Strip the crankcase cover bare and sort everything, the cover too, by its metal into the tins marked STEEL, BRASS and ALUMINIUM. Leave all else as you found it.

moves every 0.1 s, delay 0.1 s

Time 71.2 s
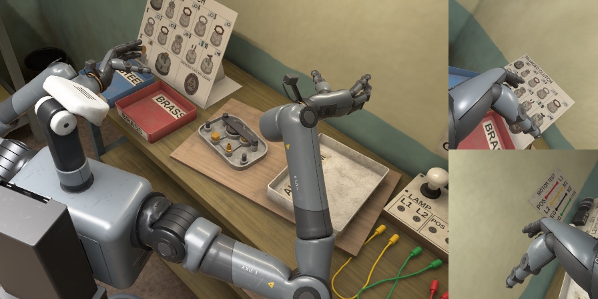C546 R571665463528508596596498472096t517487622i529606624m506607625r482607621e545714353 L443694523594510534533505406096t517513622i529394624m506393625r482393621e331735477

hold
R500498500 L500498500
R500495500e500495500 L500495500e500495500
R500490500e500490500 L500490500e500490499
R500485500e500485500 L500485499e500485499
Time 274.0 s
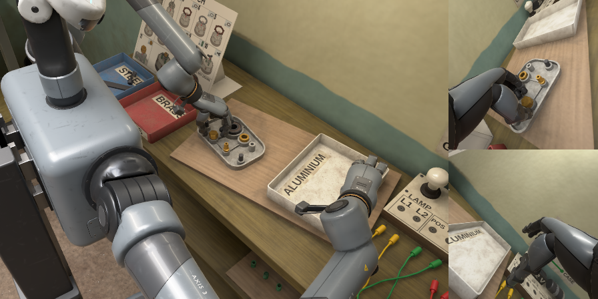C546 R577696406532585543537448577096t517487622i529606623m506607625r482607621e507656294 L497731487500600499401500485033t517478623i526429624m506429624r487460567e421620519

L500500500t500499500i500504500m500504500
Lt500501500i500504500m500504500
Li500504500m500504500
Li500504500m500504500
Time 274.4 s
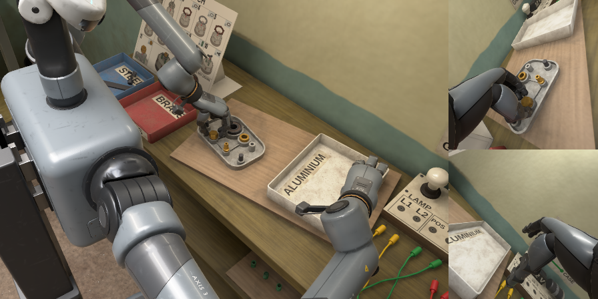C546 R577696406532585543537448577096t517487622i529606623m506607625r482607621e507656294 L497731487500600499401500486025t516476624i525434624m506435624r487460567e421620519

Li500504500m500504500
Li500499500m500505500
Lm500505500
Lm500505500
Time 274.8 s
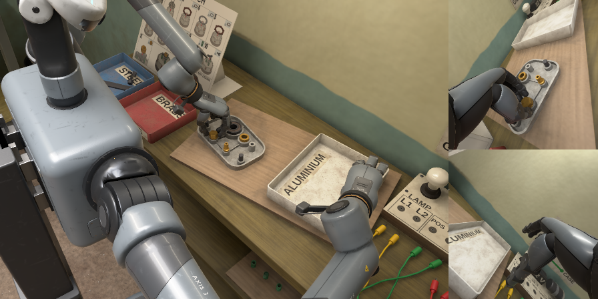C546 R577696406532585543537448577096t517487622i529606623m506607625r482607621e507656294 L497731487500600500401500486023t516477624i525435624m506440625r487460567e422620519

Lt501494499i500503500m500501499r500500499
Lt501489498i500506499m500503498r500500497
Lt501485497i499508498m500505497
Lt501489498i500505499m500505498r500500497
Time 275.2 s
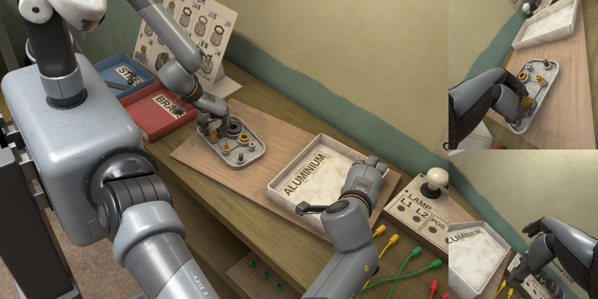C546 R577696406532585543537448577096t517487622i529606623m506607625r482607621e507656294 L497732487500600499401500486019t517474623i525437624m506441624r487459564e422620519

Lt501489498i500506499m500506498r500500497
Lr500500497
Lr500500497
hold
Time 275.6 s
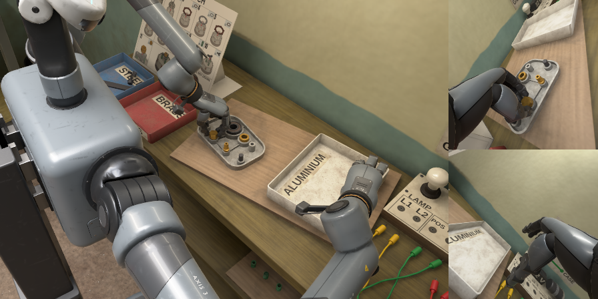C546 R577696406532585543537448577096t517487622i529606623m506607625r482607621e507656294 L497731487500600499401500486019t517475624i525437625m506441625r487459561e421620519

L500500500500498500500r500499497
L500500501500492500500
L499500502500484500500
L500500502500477500500r500499498
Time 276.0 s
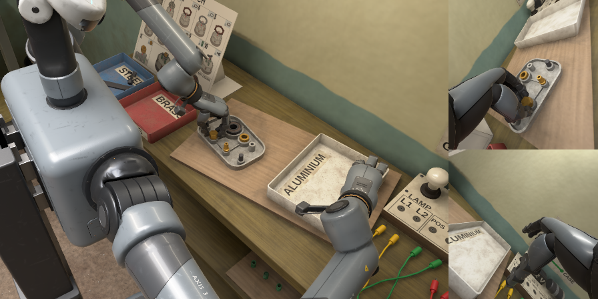C546 R577696406532585543537448577096t517487622i529606623m506607625r482607621e507656294 L497731487500600499404500474019t517475624i525437625m506441625r487459558e421622519

L500500502500472499500t500488497
L500500501500468499500t500486497i500506498m500506497r500499499
L500500501500465500500t501484496i499507498m500507497
L500500501501462500500
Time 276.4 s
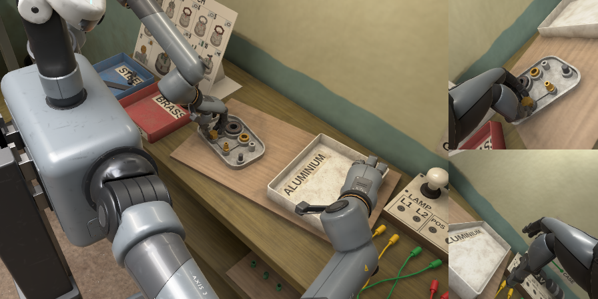C546 R577696406532585543537448577096t517487622i529606623m506607625r482607621e507656294 L496732488501600499422500438019t516475624i525438625m506441625r486457556e426626520

L500500501501458500500e536514494
L499500500500454500500
L499500500501451500500
L500500500501449500500
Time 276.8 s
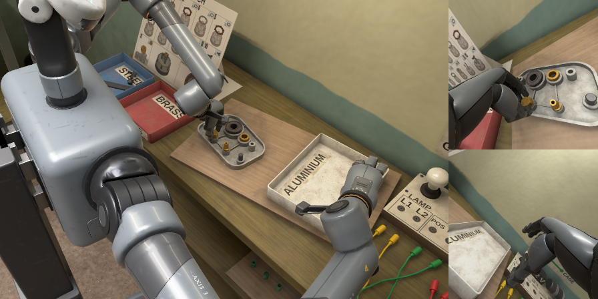C546 R577696406532585542537448577096t517487622i529606623m506607625r482607621e507656294 L496732488501600499477500403018t516474624i525438625m506441625r486457556e439632518

L500500500500448500500
L500500500500448500500e517519493
L500500499500448500500
L500500499500449500500
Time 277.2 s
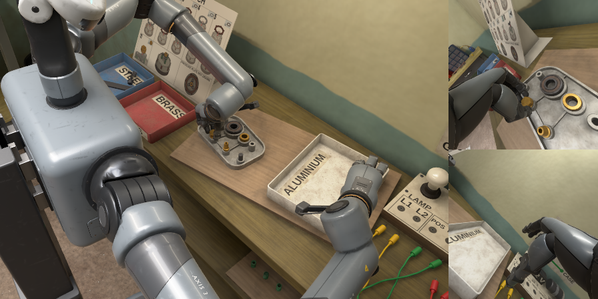C546 R577696406532585543537448577096t517487622i529606623m506607625r482607621e507656294 L496732487501600501561500421018t516474624i525438625m506441625r486457556e451644513

L500500499500449500500e506508497
L500500499500448500500
L500500499500448500500
L500500499500448499500i499508497
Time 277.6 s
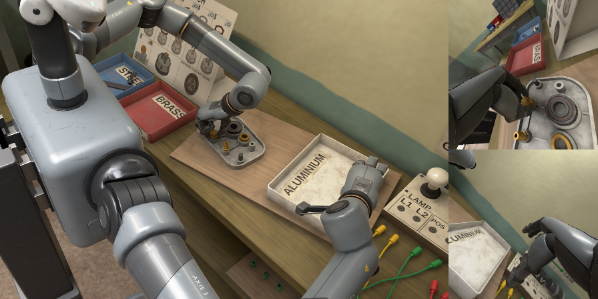C546 R578696406532585543537448577096t517487622i529606623m506607625r482607621e507656294 L496732487500600501599500488018t517474624i525437625m506441625r486457556e451650513

L501500499500449499500
L501500499500449499500
L501500499500449500500
L501500499500449500500
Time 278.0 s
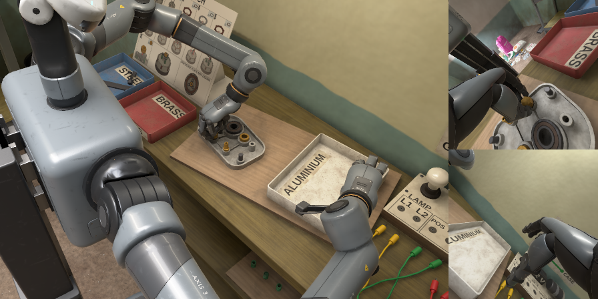C546 R577696406532585543537448577096t517487622i529606623m506607625r482607621e507656294 L496731487499600501578500562018t517474624i525438625m506441625r486457556e441655517

L501500498500449500500
L501500499500448499500
L500500499500448500500
L500500500500449500500
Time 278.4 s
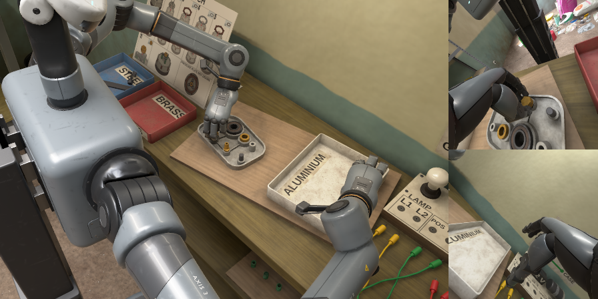C546 R577696406532585543537448577096t517487622i529606623m506607625r482607621e507656294 L497731487499600500520500598018t517474624i525438625m506441625r486457556e429656521

L501500500500449500500
L500500499500448500500
L500500499500450499500
L500501500500455499500
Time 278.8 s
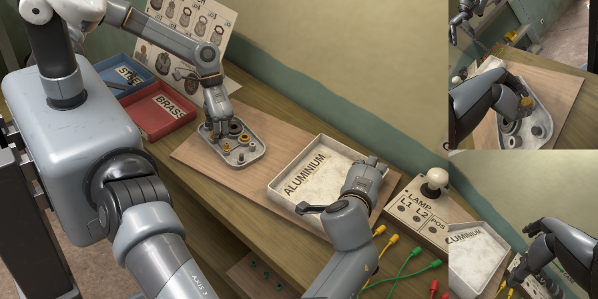C546 R577696406532585543537448577096t517487622i529606623m506607625r482607621e507657294 L497731487499600500437500578018t517474624i525438624m506441625r486457556e407650524

L500501500500459500500e490471498
L500501500500471500500
L500501500500486500500
L500500500500493500500
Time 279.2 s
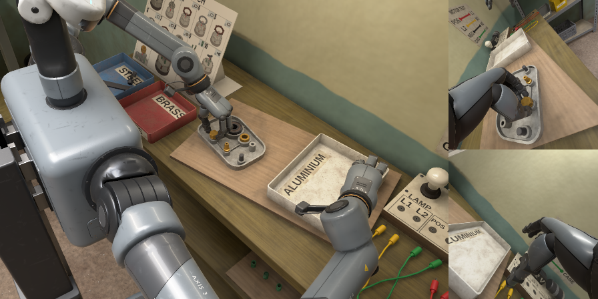C546 R577696406532585543537448577096t517487622i529606623m506607625r482607621e507656294 L497731488500600499411500545018t516474624i525438624m506441625r486457556e404642523

L500500499500495500500
L500501499500495500500t501486496i500507498m500506497
L500501500500495501500t500488497i500505498m500505498e505493500
L500501500501495501500t501486497i500506498
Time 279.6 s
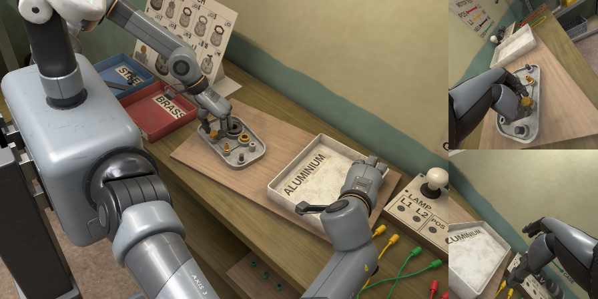C546 R577696406532585543537448577096t517487622i529606623m506607625r482607621e507656294 L497731488500600499407501537018t516474623i525438624m506441624r486457556e404640523

L500501500501495500500t501487497
L500501500500495500500t501488497
L502502493498496500500t501486497e517485499
L502503491498497500500t501485496i500507498m500506497e532468496
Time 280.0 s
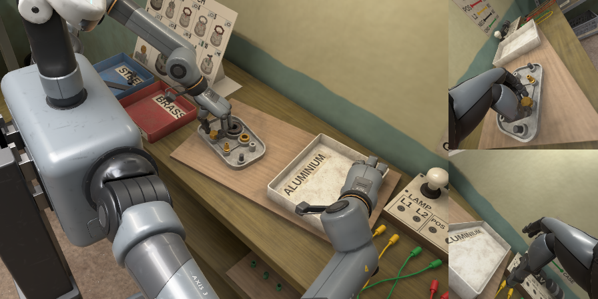C546 R577696406532585543537448577096t517487622i529606623m506607625r482607621e507656294 L498731486500600498404501529018t516475623i525438624m506441624r486457556e408635523

L498502501501495501500t502486497i500506499m500506498e534456492
L497501507502494502500t501494499i500502499m500502499e531459489
L497501508501495501500t500501500i500501500m500500501
L498501507501496500500t499502500i500500499m500499500
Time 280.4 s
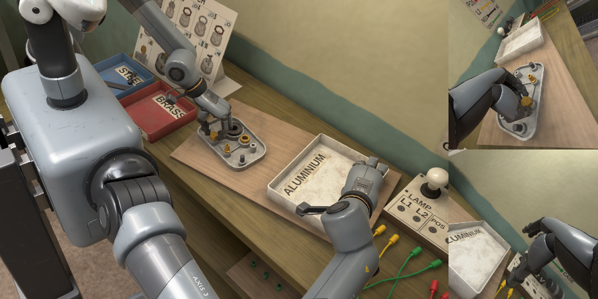C546 R578696405532585543537448577096t517487622i529606623m506607625r482607621e507656294 L498731486500600498403500523019t517474623i525437624m506441625r486457556e419621519

L498501505t499502500i500499500m500498500
R499500502 L499501504t499503500i500498500m500498500
Lt500505500i500496500m500495500
Li501493500m500489500r500501505
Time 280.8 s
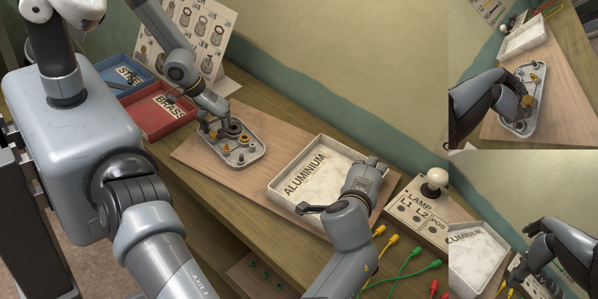C546 R577696406532585543537448577096t517487622i529606623m506607625r482607621e507656294 L497731488500600499402500521025t516478623i525434625m506438625r486457556e423616517

Lt501501500i501493500r500503506
R500499499 L500500499t501499500i500496500r500502507
Li500499500r500501505
L501500498500502500500r500500504
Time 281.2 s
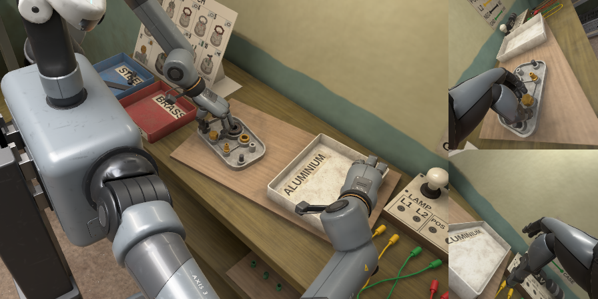C546 R577696406532585543537448577096t517487622i529606623m506607625r482607621e507656294 L497732488500600499402500521035t516479623i526427625m506428625r487460564e424616517

L501500498500504500500
L500499499500508500500
R499500501 L500498500499513500500
L499497501499516500500
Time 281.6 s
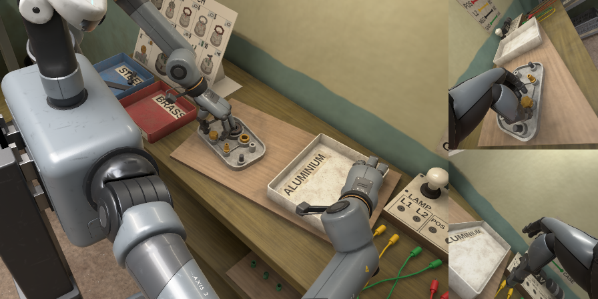C546 R577696406532585543537448577096t517487622i529606623m506607625r482607621e507656294 L497731487499600499405499533035t517479623i526427625m506428625r487460566e413628522

L499497500500518499500
L500498498500526499500
L500499498499536499500
L500500499499543499500
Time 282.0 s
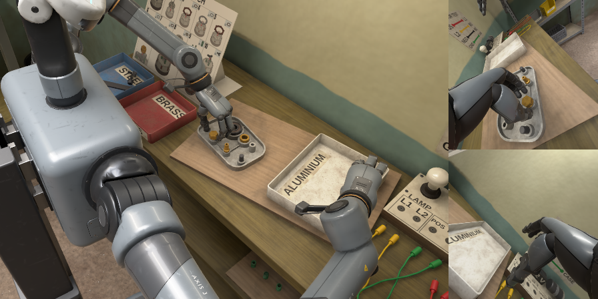C546 R577696406532585543537448577096t517487622i529606623m506607625r482607621e507656294 L497731487499600500420499561035t517479623i526427625m506428625r487460566e408636523

L499500501500548499500
L499500501500552500500e538512500
L500500501500553500500
L501500501500553500500
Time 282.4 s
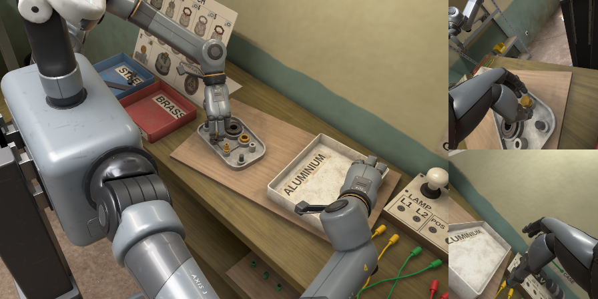C546 R577696406532585542537448577096t517487622i529606623m506607625r482607621e507656294 L496730487499600499482501598035t517479623i526427625m506428625r487460566e418644524

L500500501501553500500
L500500502501553500500
L500500502502552501500e544495486
L500500502502553501500
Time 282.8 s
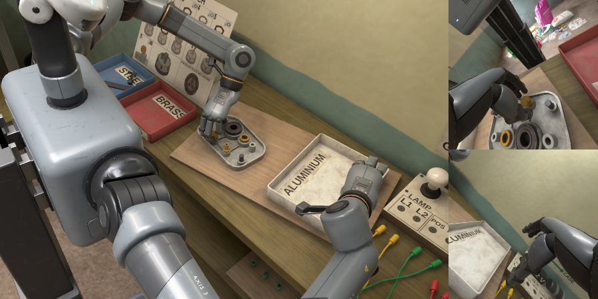C546 R577696406532585542537448577096t517487622i529606623m506607625r482607621e507656294 L496730487500600499558501581035t517479623i526427625m506428625r487460566e436647520

L500500502502553500500e536488483
L500500501501553500500
L500499502501553500500
L500500502502553500500
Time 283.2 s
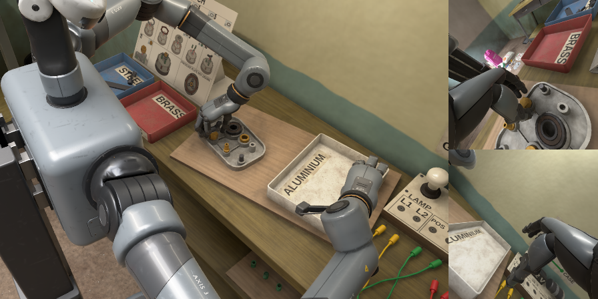C546 R577696405532585543537448577096t517487622i529606623m506607625r482607621e507656294 L497730487500600499600500505035t517479623i526427625m506428625r487460566e453642512

L500500502502553500500
L500500502501553500500e508479492
L500500501500552500500
L500499500500552500500
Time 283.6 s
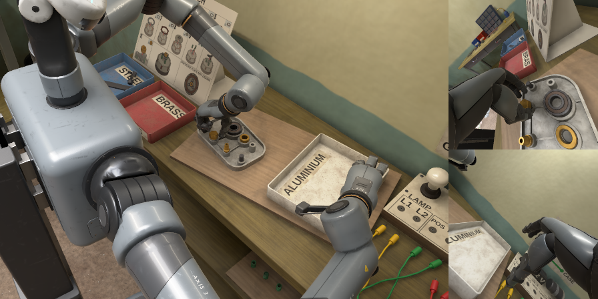C546 R577696406532585543537448577096t517487622i529606623m506607625r482607621e507656294 L497731487501600500573500431035t517479623i526427625m506428625r487460566e456634509

L500499500500552500500
L500500500500552500500e487484505
L500500501500552500500
L499500501500551500500
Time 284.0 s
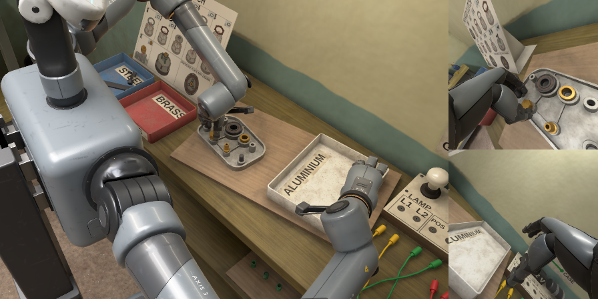C546 R577696406532585543537448577096t517487622i529606623m506607625r482607621e507656294 L497731487501600500501500400035t517480623i526427625m506428625r487460566e451626511

L499500500500549500500
L500500500500547500500t500499500
L500500500500543500500
L499500500500539500500t500498500e472486504
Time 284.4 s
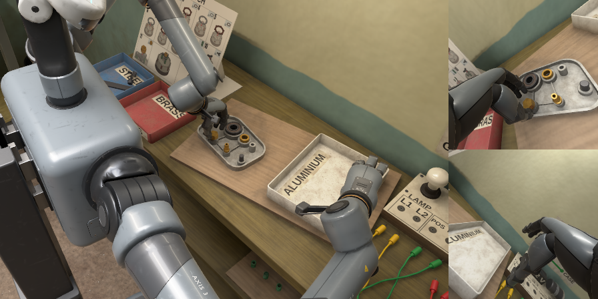C546 R577696406532585543537448577096t517487622i529606623m506607625r482607621e507656294 L497730487501600500435500424035t517479624i526427625m506428625r487460566e439619514

L499500500500535500500e471491505
L500500500499532500500t500499500e466502509
L500500500499530501500t500501500e464509511
L500501501500525500500t500501500e470511509
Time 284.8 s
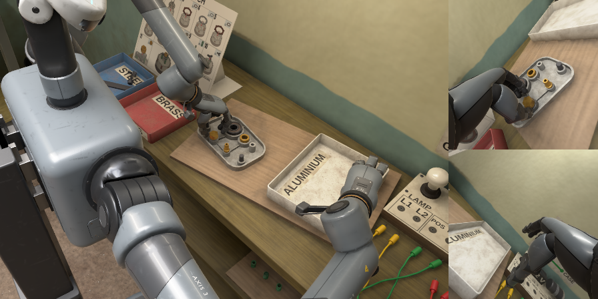C546 R577696405532585543537448577096t517487622i529606623m506607625r482607621e507656294 L497730487500600499408500461034t517478624i526427625m506428625r487460566e429618517

L500503502500519500500e481508505
L500503501499513500500t500495500i500504500m500505500
Lt500495500
Li500504500m500506500
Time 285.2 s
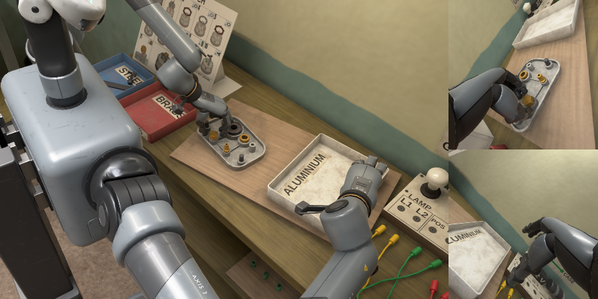C546 R577696406532585543537448577096t517487622i529606623m506607625r482607621e507656294 L496731487500600499401500486030t517476624i526429625m506430625r487460566e420621519

Lt500496500i500504500m500506500
Lt500496500i500504500m500506500
Lt500501500i500505500m500506500
Li500505500m500506500
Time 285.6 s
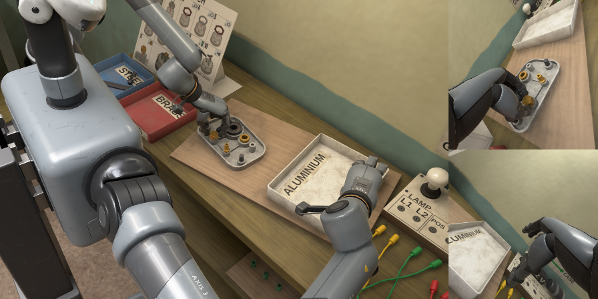C546 R577696406532585543537448577096t517487622i529606623m506607625r482607621e507656294 L496731487500600499401500486020t517473624i525434625m506438625r487460566e420621519

Li500499500m500506500
Li500499500m500506500
Lm500506500
Lt500495500i500503500m500502499
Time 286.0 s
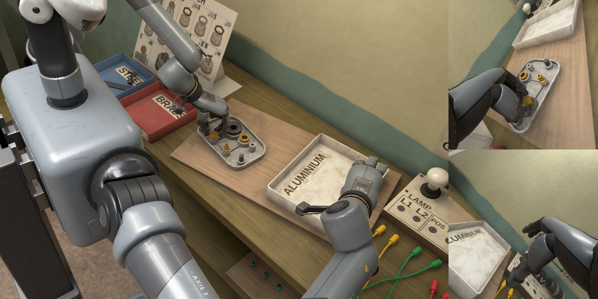C546 R577696406532585543537448577096t517487622i529606623m506607625r482607621e507656294 L497731487500600499401500486018t517475624i525434625m506445625r487460566e420621519

Lt501489498i499506499m500503497r500500498
Lt501485497i499509498m500505497r500500497
Lt501489497i499507498
Lt501489497i499508498r500500497
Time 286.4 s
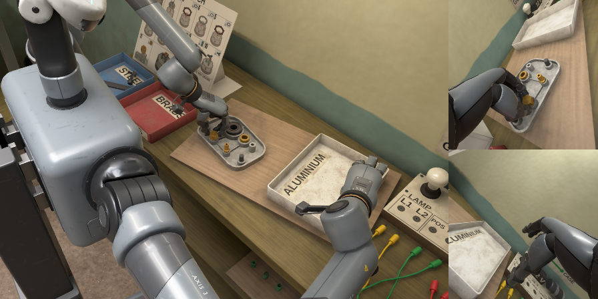C546 R577696406532585543537448577096t517487622i529606623m506607625r482607621e507656294 L497731487500600499401500486014t516471624i525436625m506447624r487460564e420621519

Lr500500497
Lr500500497
hold
Lt502489497r500500497
L500500500500497500500
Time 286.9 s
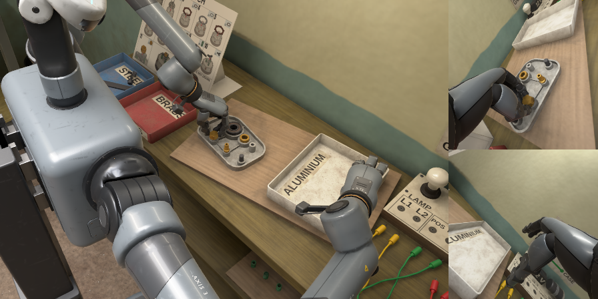C546 R577696406532585543537448577096t517487622i529606623m506607625r482607621e507656294 L497731487500600499401500486013t516472623i525437625m506447624r487460560e420621519

L499500501500491500500
L499500501500484500500r500499499
L499500501500477500500
L498500501501472500500
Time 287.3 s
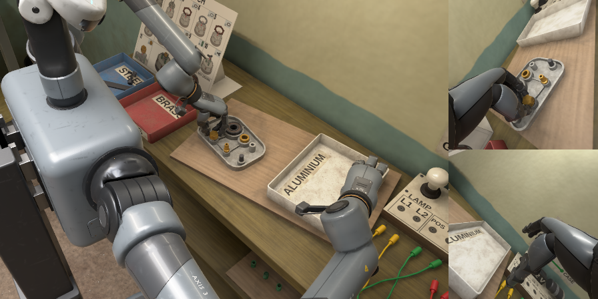C546 R577696406532585543537448577096t517487622i529606623m506607625r482607621e507656294 L496731487500600499404500473013t517472623i525437625m506447624r487460558e420623520

L498500501501468500500t502488497r500499499
L499500500500464500500t502486496i499509497
L499500499500461500500t502485496m500504498r500499499
L499500499501458500500t502484496i499510497m500505498e537514494
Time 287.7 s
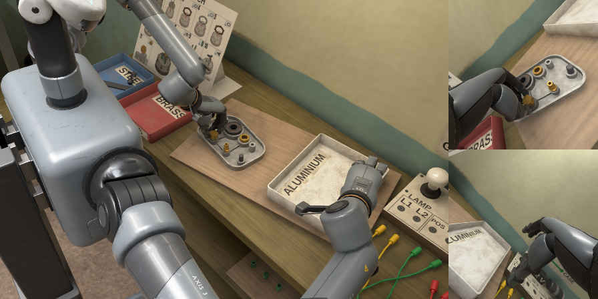C546 R577696406532585543537448577096t517487622i529606623m506607625r482607621e507656294 L496731487500600499428499431013t517472623i525437625m506448624r487458557e428628520

L499499499501453500500r500499500
L499499499501450500500
L500500499501449500500
L501500499500449500500
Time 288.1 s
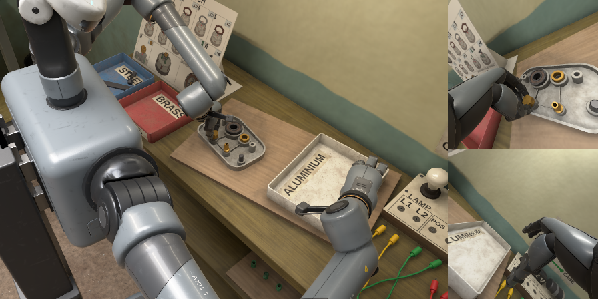C546 R577696405532585543537448577096t517487622i529606623m506607625r482607621e507656294 L495731487501600500489500401013t516471623i525437625m506448624r486457557e443636517

L501500498500448500500
L501500498500448500500e515517493
L501501499500448500500e513508493
L502500499500448500500
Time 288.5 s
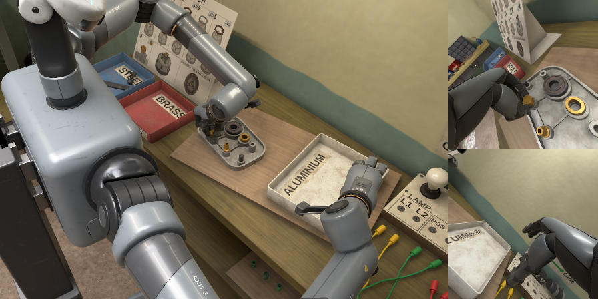C546 R577696406532585542537448577096t517487622i529606623m506607625r482607621e507656294 L495731486501600500563500422012t516471623i525437625m506448624r486457557e451645513

L502500499500448500500
L502500500500448499500
L502500500500449499500
L502500500500449499500
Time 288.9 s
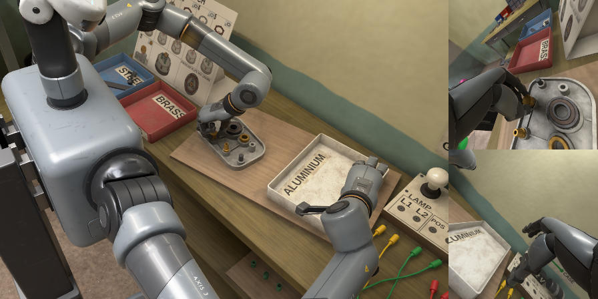C546 R577696406532585543537448577096t517487622i529606623m506607625r482607621e507656294 L496731485500600501600500500012t516471623i525437625m506448624r486457557e449653514

L502500500500449500500
L502500501500448500500
L502500501500448499500
L501500501500448499500
